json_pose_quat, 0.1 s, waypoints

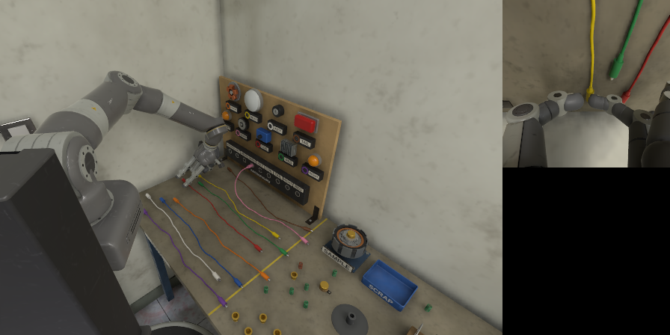R 697 -171 29, 19 30 -93, -67 73 10, 6, tips 0 -16 158, 30 122 159, 0 13 160, -30 116 164. Base. Camera -367 -329 798, 82 -6 -58, -7 -100 0
{"arm": {"position": [0.697, -0.171, 0.029], "rotation": [0.146, -0.349, 0.919, 0.109], "gripper": 0.006, "thumb": [0.000, -0.016, 0.158], "index": [0.030, 0.122, 0.159], "middle": [0.000, 0.013, 0.160], "ring": [-0.030, 0.116, 0.164]}, "base": [0.000, 0.000, 0.000]}

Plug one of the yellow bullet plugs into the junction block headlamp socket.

{"arm": {"position": [0.687, -0.168, 0.022], "rotation": [0.092, -0.357, 0.925, 0.092], "gripper": 0.005, "thumb": [0.000, -0.015, 0.157], "index": [0.030, 0.126, 0.155], "ring": [-0.030, 0.121, 0.160]}, "base": [0.001, 0.000, -0.001]}
